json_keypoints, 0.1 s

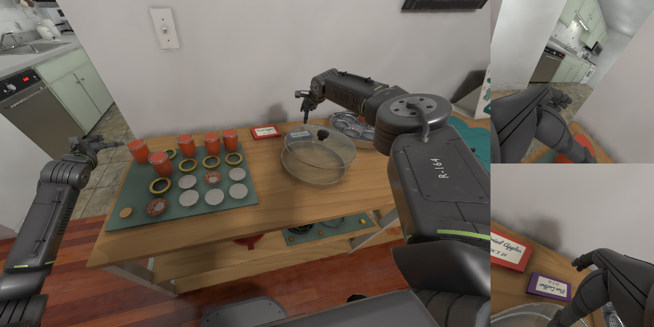R 732 -397 920, 4 -1 -100, 94 -34 4, 81, tips 12 -10 103, 20 89 104, 5 89 105, -8 34 55, -18 33 50. L 677 362 931, 82 -50 -29, -52 -85 0, 81, tips 12 11 103, 18 -89 104, 3 -90 106, -11 -90 102, -24 -88 86. Base. Head -11 45. Camera 134 -15 1281, 69 -14 -71, -19 -98 0
{"right": {"points": [726.8, -395.7, 1039.5, 684.9, -379.5, 917.4, 779.4, -413.7, 921.9], "thumb": [12.4, -10.4, 103.3], "index": [20.0, 89.0, 104.3], "middle": [4.8, 89.3, 105.5], "ring": [-8.5, 34.1, 55.2], "little": [-18.3, 33.3, 50.1]}, "left": {"points": [579.5, 421.5, 966.3, 651.1, 318.7, 930.9, 703.5, 404.6, 931.0], "thumb": [12.4, 10.7, 103.1], "index": [17.8, -88.9, 103.9], "middle": [3.4, -89.8, 105.7], "ring": [-10.7, -90.0, 102.3], "little": [-23.7, -88.1, 85.6]}, "base": [0.0, 0.0, 0.000], "head": [-0.192, 0.785]}

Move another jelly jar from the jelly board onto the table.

{"right": {"points": [716.6, -384.4, 1041.7, 674.1, -369.4, 919.6, 769.5, -401.0, 924.0], "thumb": [12.4, -10.5, 103.5], "index": [20.0, 88.7, 104.8], "middle": [4.7, 89.4, 105.4], "ring": [-8.5, 34.1, 55.3], "little": [-17.6, 33.4, 49.4]}, "left": {"points": [579.8, 422.8, 955.4, 651.5, 320.1, 920.0, 703.9, 405.9, 920.1], "thumb": [12.4, 11.0, 103.6], "index": [17.8, -89.2, 103.7], "middle": [3.5, -90.0, 105.7], "little": [-23.6, -88.2, 85.7]}, "base": [-0.1, 0.3, 0.000]}
